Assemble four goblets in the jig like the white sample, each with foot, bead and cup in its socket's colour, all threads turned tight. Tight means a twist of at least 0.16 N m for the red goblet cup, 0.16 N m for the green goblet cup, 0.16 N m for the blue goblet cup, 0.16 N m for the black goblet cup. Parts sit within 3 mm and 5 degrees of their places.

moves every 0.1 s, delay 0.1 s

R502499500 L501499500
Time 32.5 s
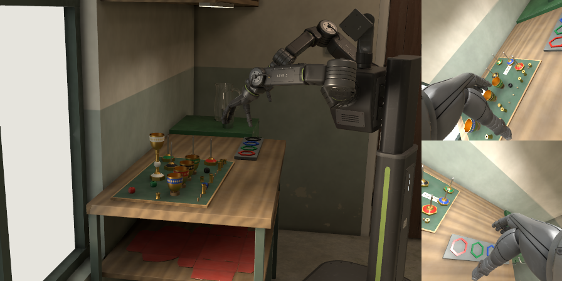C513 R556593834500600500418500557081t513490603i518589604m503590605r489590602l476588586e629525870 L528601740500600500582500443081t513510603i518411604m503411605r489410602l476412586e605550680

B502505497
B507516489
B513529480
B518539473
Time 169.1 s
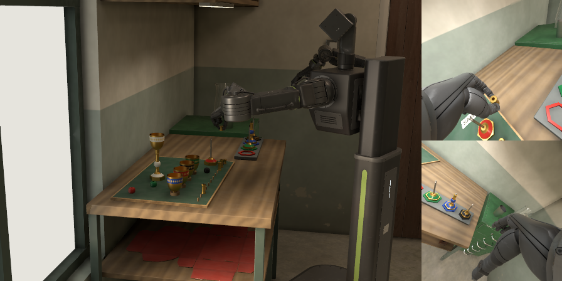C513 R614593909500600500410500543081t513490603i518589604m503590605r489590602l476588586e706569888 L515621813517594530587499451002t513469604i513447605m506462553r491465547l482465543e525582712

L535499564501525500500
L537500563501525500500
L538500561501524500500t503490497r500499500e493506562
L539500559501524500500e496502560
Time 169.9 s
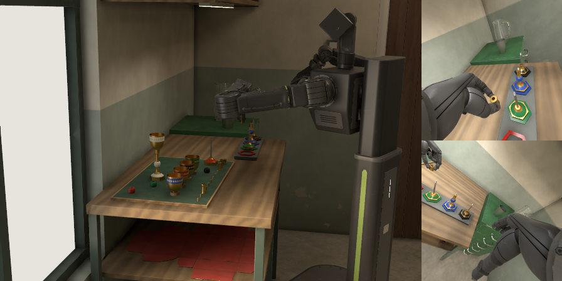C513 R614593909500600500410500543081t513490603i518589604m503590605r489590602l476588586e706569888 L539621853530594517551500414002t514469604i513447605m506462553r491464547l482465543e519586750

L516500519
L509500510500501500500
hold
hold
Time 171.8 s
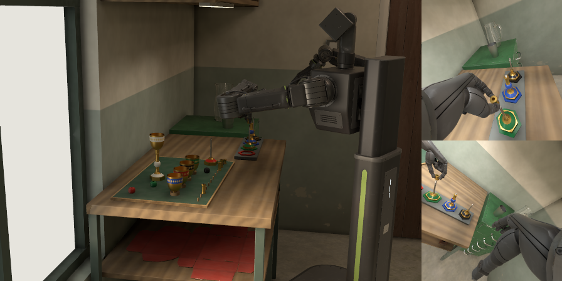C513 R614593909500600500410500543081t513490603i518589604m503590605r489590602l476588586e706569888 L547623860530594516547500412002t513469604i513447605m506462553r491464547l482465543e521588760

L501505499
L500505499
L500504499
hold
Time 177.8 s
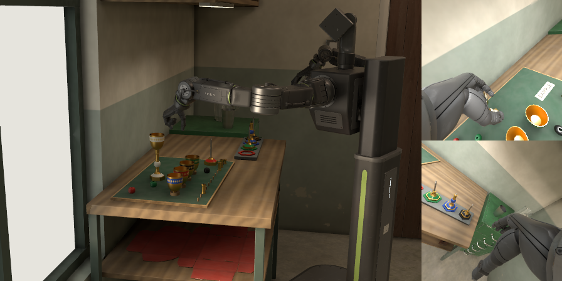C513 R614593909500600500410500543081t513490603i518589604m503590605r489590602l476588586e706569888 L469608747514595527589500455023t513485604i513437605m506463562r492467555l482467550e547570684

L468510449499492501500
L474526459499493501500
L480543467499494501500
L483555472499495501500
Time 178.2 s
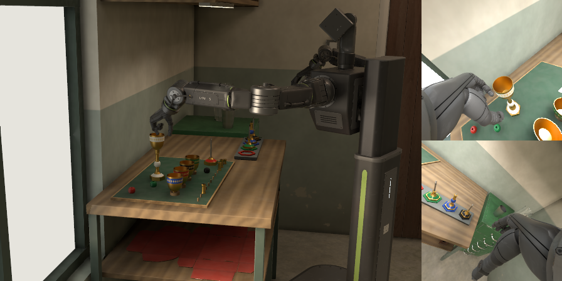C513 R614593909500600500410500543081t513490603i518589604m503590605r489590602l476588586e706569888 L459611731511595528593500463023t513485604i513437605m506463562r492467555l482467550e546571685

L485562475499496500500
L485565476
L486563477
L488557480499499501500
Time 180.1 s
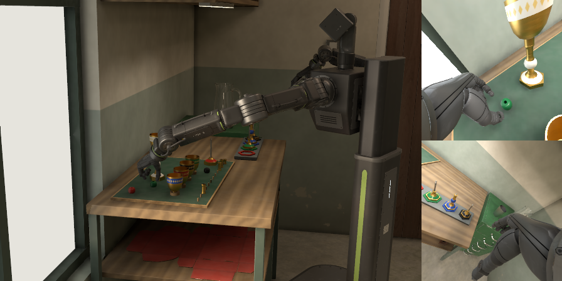C513 R614593909500600500410500543081t513490603i518589604m503590605r489590602l476588586e706569888 L450648718510596527594500467023t513485604i513437605m506463562r492467555l482467550e536581695

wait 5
L504505506
L506510512
L507515513
L505515510t500498500i500501500
L503513506t500496500i500503500
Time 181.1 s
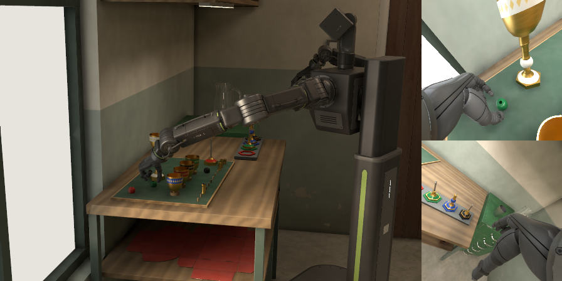C513 R614593909500600500410500543081t513490603i518589604m503590605r489590602l476588586e706569888 L451650720510596527594500467023t513485604i513437605m506463562r492467555l482467550e537581695

L502509503t500498500i500501500
Lt500496500i500503500
Lt500501500i500500501
hold
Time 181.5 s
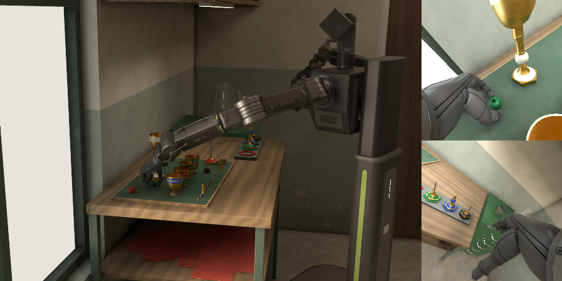C513 R613593909500600500410500543081t513490603i518589604m503590605r489590602l476588586e706569888 L452654722510596527594500467018t513482604i513439605m506463562r492467555l482467550e536582695

Lt500498500i500502500
Lt500496500i500506499
Li500506500
Lt500496500i500504500
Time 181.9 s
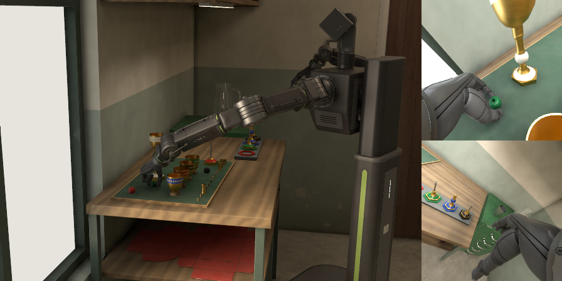C513 R614593909500600500410500543081t513490603i518589604m503590605r489590602l476588586e706569888 L452654722510596527594500467016t513480604i513441605m506463562r492467555l482467550e536582695

Lt499500500i500501500
Lt500495499i500505498l500500499
Lt501489497i502511496m500500497r500500498l500500498
Lt502485496i502514496l501500498
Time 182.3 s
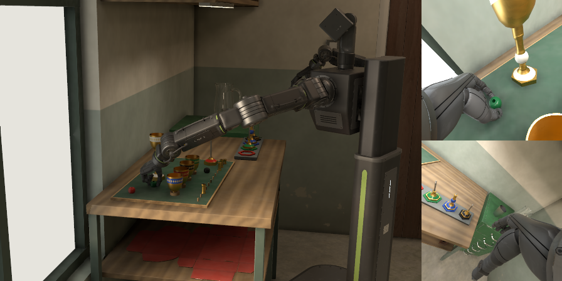C513 R614593909500600500410500543081t513490603i518589604m503590605r489590602l476588586e706569888 L452654722510596527594500467013t513479604i513444605m506463562r492467555l482467550e536582695

Lr500500497l501499498
Lm500500497l501499498
Lr500500498
Lm500500497r500500498l500500498
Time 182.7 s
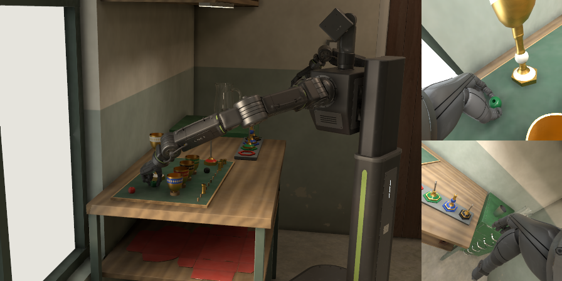C513 R614593909500600500410500543081t513490603i518589604m503590605r489590602l476588586e706569888 L452654722510596527594500467011t513478604i513446605m506463558r492467552l482466547e536582695

Lm500500497r500500498
hold
Lm500500498r500499498l500500498
L501494500
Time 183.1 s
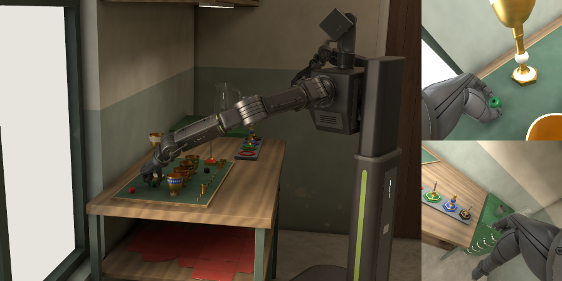C513 R614593909500600500410500543081t513490603i518589604m503590605r489590602l476588586e706569888 L452654722510596527594500467011t513478604i513446605m506463555r492467550l482466545e536582695

L501485500
L502471502
L505456506t502486496m500499499r500499499l500499499
L508444511
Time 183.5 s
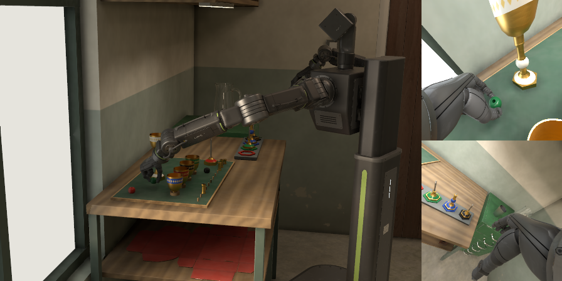C513 R613593909500600500410500543081t513490603i518589604m503590605r489590602l476588586e706569888 L452649722510596527594500467011t513478604i513446605m506463554r492466549l482466544e537581694

L511435514
L513429517501501500500
L514427519501502500500r500499499
L515429520501503500500
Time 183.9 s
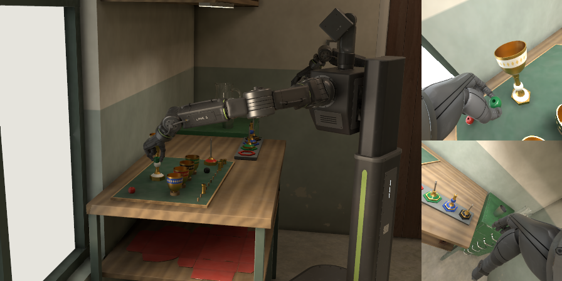C513 R614593909500600500410500543081t513490603i518589604m503590605r489590602l476588586e706569888 L455630727510596528594500467011t513477604i513445605m506462553r492465548l482465543e542574688

L515435521500504500500
L519447526500505500500
L524463535500507500500
L531479545500508499500
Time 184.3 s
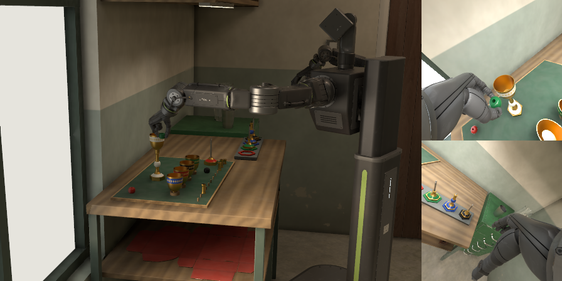C513 R614593909500600500410500543081t513490603i518589604m503590605r489590602l476588586e706569888 L459612732510596527593501464011t513477604i513445605m506462553r492464547l482465543e545571685

L536492554500510499500
L540500559501511499500
L542505562501512500500
L543507563501512500500
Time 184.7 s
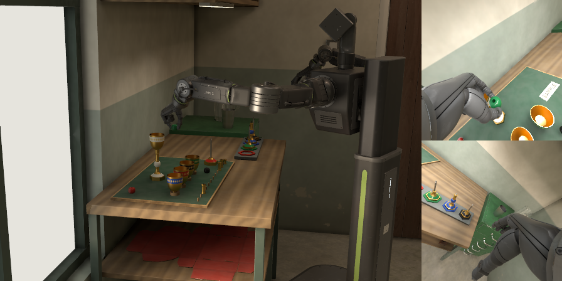C513 R614593909500600500410500543081t513490603i518589604m503590605r489590602l476588586e706569888 L469607748513596526589500455011t513477604i513445605m506462553r492464547l482465543e546570685

L543508564501512500500
L543508564501512499500
L543508563501512499500
L543507563500511499500
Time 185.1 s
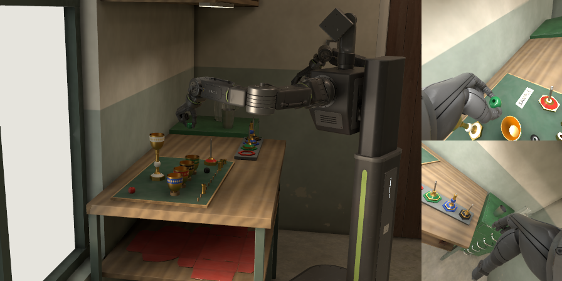C513 R614593909500600500410500543081t513490603i518589604m503590605r489590602l476588586e706569888 L484610770516596524582500443011t513477604i513445605m506462553r492464547l482465543e544571687

L543507562500511500500
L543507563500511500500e474515528
L542507562501511500500e473513533
L542507563501512500500
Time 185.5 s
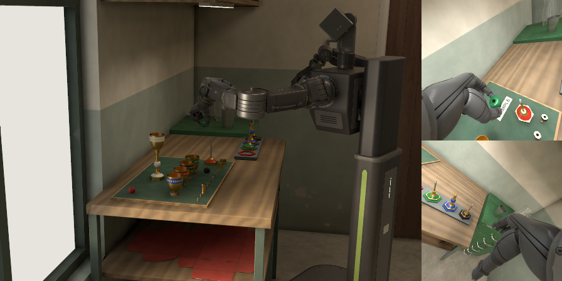C513 R614593909500600500410500543081t513490603i518589604m503590605r489590602l476588586e706569888 L497612790519596521575500433011t513477604i513445605m506462553r492464547l482465543e537576694

L542507562501512500500
L543507562500512500500
L542507562501511500500
L543507562501511500500
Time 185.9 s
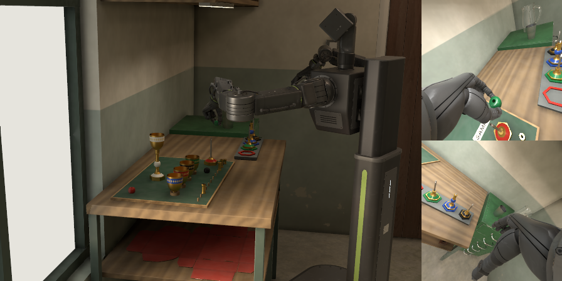C513 R614593909500600500410500543081t513490603i518589604m503590605r489590602l476588586e706569888 L511615810522596519565500424011t513477604i513445605m506462553r492464547l482465543e528580707

L543507562501511500500
L543507562500511500500
L542507562500511500500e488514565
L542507562501511500500e492510565
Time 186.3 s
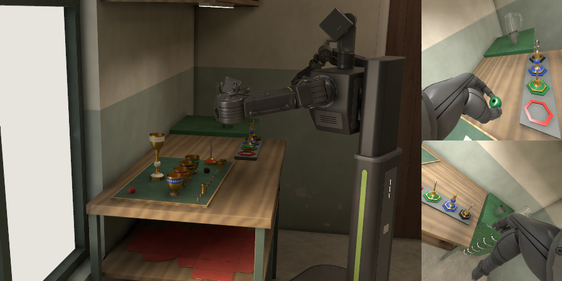C513 R614593909500600500410500543081t513490603i518589604m503590605r489590602l476588586e706569888 L522617827524596516557500418011t513477604i513445605m506462553r492464547l482465543e521586725

L541507561501511500500
L539506557501509500500
L535505551501507500500
L529504542
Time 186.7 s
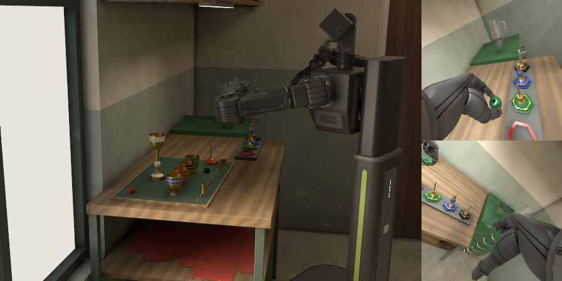C513 R614593909500600500410500543081t513490603i518589604m503590605r489590602l476588586e706569888 L537620849526596513546499411011t513477604i513445605m506462553r492464547l482465543e520589746

L523503532501502500500
L516502521
L509501511
hold
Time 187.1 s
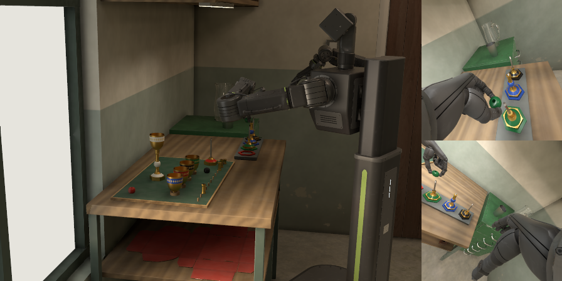C513 R614593909500600500410500543081t513490603i518589604m503590605r489590602l476588586e706569888 L544621859527596512543500410011t513477604i513445605m506462553r492464547l482465543e522591760

hold
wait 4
L499499497
hold
L499499497
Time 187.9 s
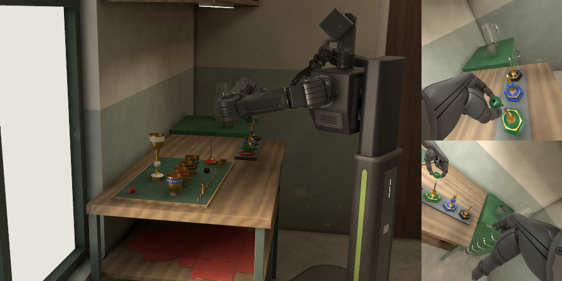C513 R614593909500600500410500543081t513490603i518589604m503590605r489590602l476588586e706569888 L545621860527596513543500410011t513477604i513445605m506462553r492464547l482465543e522591761

hold
hold
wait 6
L504502501
L507504503
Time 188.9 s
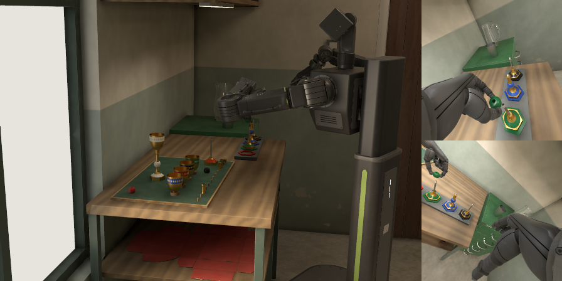C513 R614593909500600500410500543081t513490603i518589604m503590605r489590602l476588586e706569888 L544621860527596513543500410011t513477604i513445605m506462553r492464547l482465543e522591760

L508506503
L506506502
L503505500
L502505499
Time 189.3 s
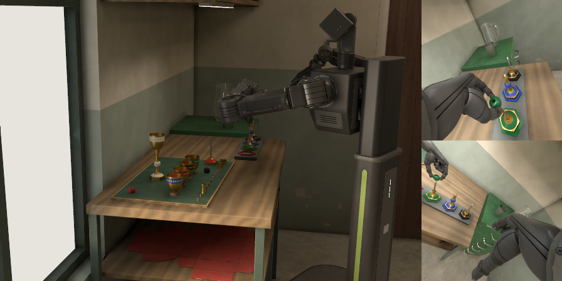C513 R614593909500600500410500543081t513490603i518589604m503590605r489590602l476588586e706569888 L547623861527596513543500410011t513477604i513445605m506462553r492464547l482465543e522592762

L501505498t503486496
L501505498
hold
L500501499
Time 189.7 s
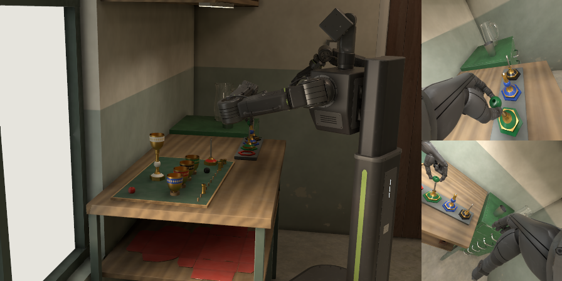C513 R614593909500600500410500543081t513490603i518589604m503590605r489590602l476588586e706569888 L547625861527596513543500410011t514477604i513445605m506462553r492464547l482465543e523593762

hold
hold
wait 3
L500505498
L500512498
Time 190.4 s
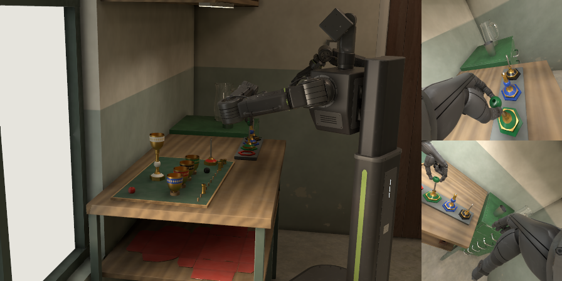C513 R614593909500600500410500543081t513490603i518589604m503590605r489590602l476588586e706569888 L547625861527596513543500410011t514477604i513445605m506462553r492464547l482465543e523593762

L500522498
L500528499
L500530499e503511498
L500528499
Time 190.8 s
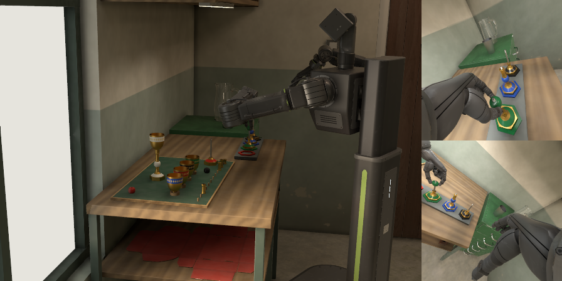C513 R614593909500600500410500543081t513490603i518589604m503590605r489590602l476588586e706569888 L547632861527596513543500410011t514477604i513445605m506462553r492464547l482465543e523596761

L500522498
L500516498t500490497i501510497
L500509499t500497499i500503499
L500506499t500501500i500499500
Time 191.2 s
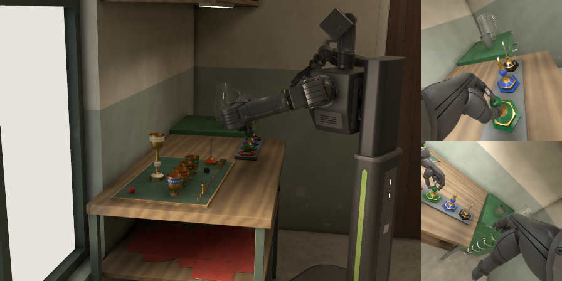C513 R614593909500600500410500543081t513490603i518589604m503590605r489590602l476588586e706569888 L547639861527596513543500410011t514477604i513445605m506462553r492464547l482465543e524599761

Lt500501500
Lt500501500i500498500
Lt500502500i500498500
Lt500506500i500494500m500500501r500501501l500500501
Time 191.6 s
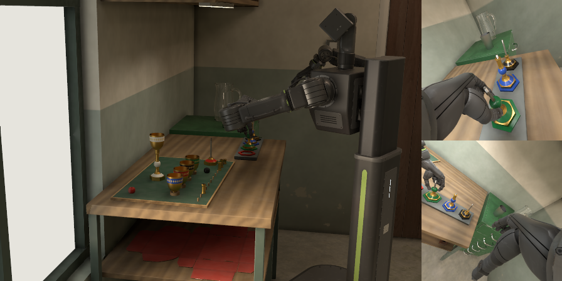C513 R614593909500600500410500543081t513490603i518589604m503590605r489590602l476588586e706569888 L547641861527596513543500410015t514479604i513443605m506462553r492464547l482465543e525600761

Lt499505500m500501504r500502503l501502502
Li500496500m500500505r500501505l501502504
Lm500500505l500501503
L499494498m499500505r500500502l500500502
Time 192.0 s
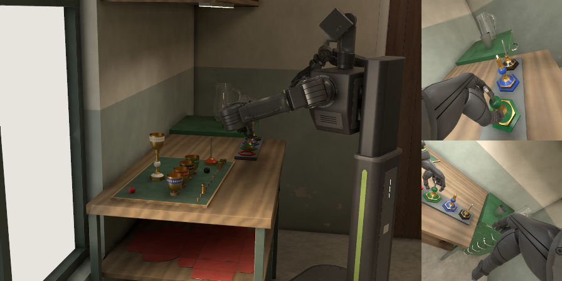C513 R614593909500600500410500543081t513490603i518589604m503590605r489590602l476588586e706569888 L547641861527596513543500410022t513484604i513437605m506462557r492466551l482467546e525600761

L496486496r500500502l500500501
L491478491m500501503l500500501
L486474484500501500500r500500502l500500501
L482475473t500495500i500504500r500501503l500500503
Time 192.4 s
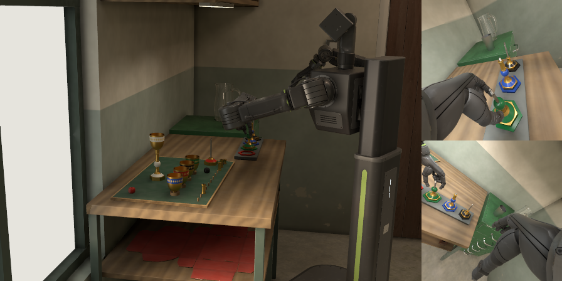C513 R614593909500600500410500543081t513490603i518589604m503590605r489590602l476588586e706569888 L545637860527596513543500410022t513485604i513437605m505463562r492466553l482467547e524599760

L478481459500502499500
L476489447500502499500i500504500
L473493438501503498500t500499500
L472496433501503498500t500495499i501506499m500500499r500499499l501500499e501486430
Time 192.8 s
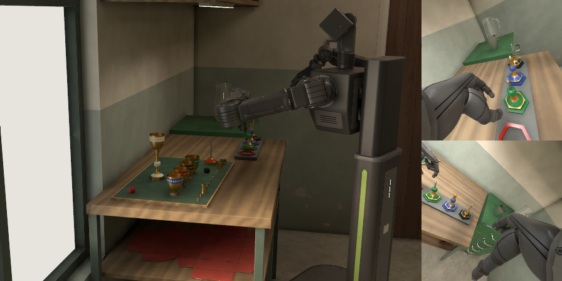C513 R614593909500600500410500543081t513490603i518589604m503590605r489590602l476588586e706569888 L538631848527595513542500409016t513480604i513441605m506464562r492467556l482467550e521595749

L471496430501503498500t500501500i500499500m499500500l501500500
L471496429500503498500t500496499i500504499l500500499
L472496429500503497500t499501501i499499501m500500501l500500501
L472496430500503497500t500497500i500503500l499500500
